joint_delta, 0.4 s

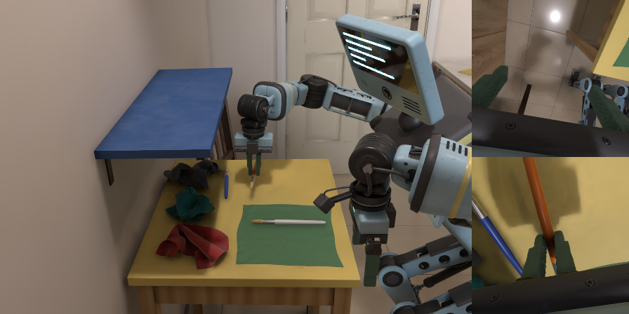R joints 146 22 -93 79 -77 95 -28, 612 -104 52, 1 1 -100, -100 8 -1, 13. L joints 55 118 6 112 124 -98 22, 391 453 159, 0 0 -100, 0 -100 0, 110. Torso joints 173. Base. Camera 561 1156 715, 8 -90 -44, -100 -6 -5

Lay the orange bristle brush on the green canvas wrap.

R501475522519504511387497 B500500500
